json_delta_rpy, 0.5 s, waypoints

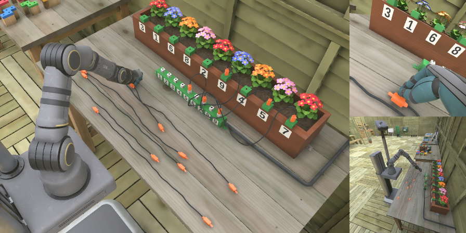R 516 270 23, 3 32 -95, 100 -6 1, 0, tips 17 38 104, 18 46 107, 3 42 106. Base. Camera 12 -572 1035, 40 45 -79, 75 -66 0

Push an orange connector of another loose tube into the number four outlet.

{"arm": {"position": {"x": -1.8, "y": 0.5, "z": -12.7}, "rotation": {"roll": -0.7, "pitch": 0.4, "yaw": 0.0}, "thumb": {"thumb_x": -3.0, "thumb_y": 11.0, "thumb_z": -6.0}, "index": {"index_x": -1.2, "index_y": -14.8, "index_z": -5.5}, "middle": {"middle_x": 0.2, "middle_y": -5.2, "middle_z": -3.2}}}
